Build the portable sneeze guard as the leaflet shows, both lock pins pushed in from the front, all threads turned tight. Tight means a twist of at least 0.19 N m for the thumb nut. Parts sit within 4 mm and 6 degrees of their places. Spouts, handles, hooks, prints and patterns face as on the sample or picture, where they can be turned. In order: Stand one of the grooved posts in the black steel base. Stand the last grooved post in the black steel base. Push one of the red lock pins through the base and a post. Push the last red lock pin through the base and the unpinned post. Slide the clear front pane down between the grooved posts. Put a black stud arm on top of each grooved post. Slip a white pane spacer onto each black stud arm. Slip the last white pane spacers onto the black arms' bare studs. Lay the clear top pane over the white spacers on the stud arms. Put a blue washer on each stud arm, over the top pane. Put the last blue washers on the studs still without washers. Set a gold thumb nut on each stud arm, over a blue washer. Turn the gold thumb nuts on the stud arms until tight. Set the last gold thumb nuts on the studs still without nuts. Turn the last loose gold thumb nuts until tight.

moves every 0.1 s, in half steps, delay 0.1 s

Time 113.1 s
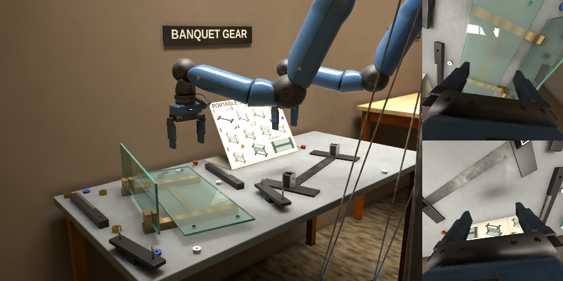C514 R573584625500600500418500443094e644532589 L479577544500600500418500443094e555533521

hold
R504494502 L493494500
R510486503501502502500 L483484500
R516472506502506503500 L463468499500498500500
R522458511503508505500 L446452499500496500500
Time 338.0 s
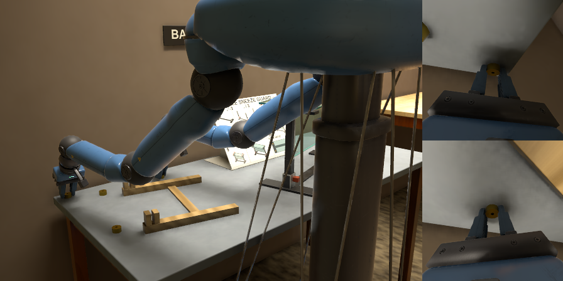C514 R446629615476597509463500407026e526575566 L367629571469587539422500438027e449581500

R504446507502502499500 L503470501
R511430514 L505462501
R520422530503500493500 L510460505500502500500
R528422546504500488500 L517466508500504500500
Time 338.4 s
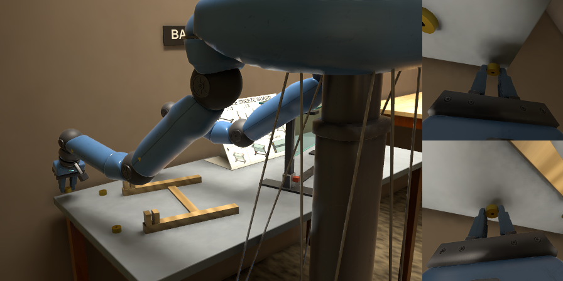C514 R447619617477597510462501407026e526574567 L368623571469587539422500438027e449581500

R535422554503502486500 L530474515500504500500
R538424554503502486500 L539480518500504500500
R537422553504500488500 L544484522500506500500
R538420552504500488500 L547486523500506500500
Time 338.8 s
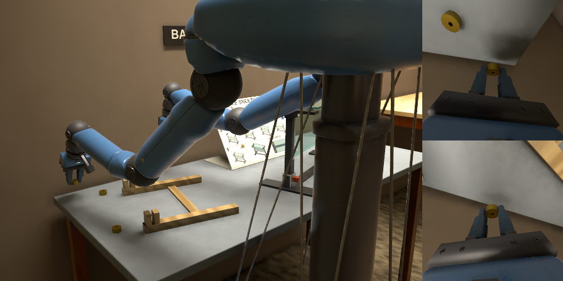C514 R455600630487598514462508408026e524565574 L375617575470587540420500441027e452582501

R540422551506502487500 L550486524500506500500
R543422551506502487500 L548486522499506498500
R544422550507500489500 L548486522499508498500
R546424549506500491500 L548486522500508500500
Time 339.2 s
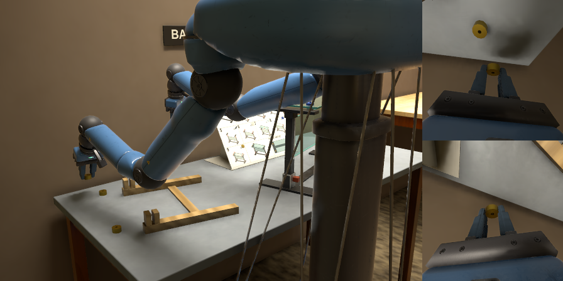C514 R464582641496598518463515408026e522554581 L385614580473587541417500445027e457585502

R549428550508500493500 L550486521500506500500
R551430553506500494500 L550486521500506500500
R552434555505500497500 L550486524500506500500
R557438555 L550486524500506500500
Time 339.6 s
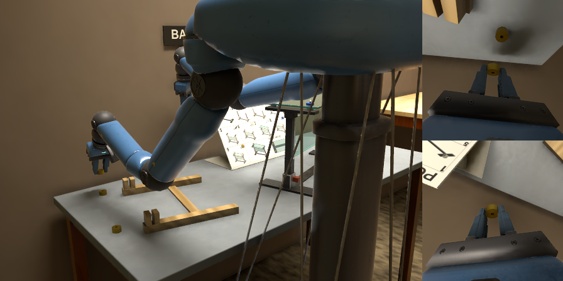C514 R473569651501598522464521409026e524545587 L395611584474587542414500448027e461587504

R559444555503502501500 L548486522500506500500
R562448556502502503500 L550486521500506500500
R565452557502500508500 L549486519500506500500
R568456557501500509500 L547486520500506500500
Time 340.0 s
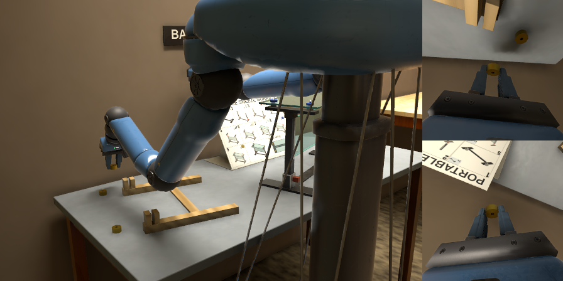C514 R488555665499597524463522410026e530538595 L407608590476587543412500453027e466588506

R571458555501500509500 L550486521500506500500
R573462551500500512500 L550486521500506500500
R576464548501502513500 L550486521500506500500
R577466547499502514500 L549484519500506500500
